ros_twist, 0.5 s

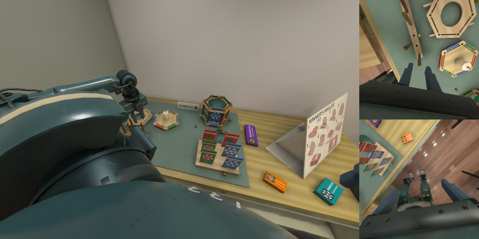R 330 -125 398, 0 0 -100, 0 -100 0, 110. L 225 528 176, 0 1 -100, 99 11 0, 32. Base. Head 48 44. Camera 85 61 594, 48 54 -69, 74 -67 0

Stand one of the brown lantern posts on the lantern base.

right_twist: {linear: {x: 0.000, y: 0.000, z: 0.000}, angular: {x: 0.00, y: 0.00, z: 0.00}}
right_gripper: {position: 0.110}
left_twist: {linear: {x: 0.003, y: -0.006, z: -0.044}, angular: {x: -0.01, y: -0.01, z: 0.00}}
left_gripper: {position: 0.023}
cmd_vel: {linear: {x: 0.000, y: 0.000}, angular: {z: 0.000}}
head: {pan: 0.00, tilt: 0.00}
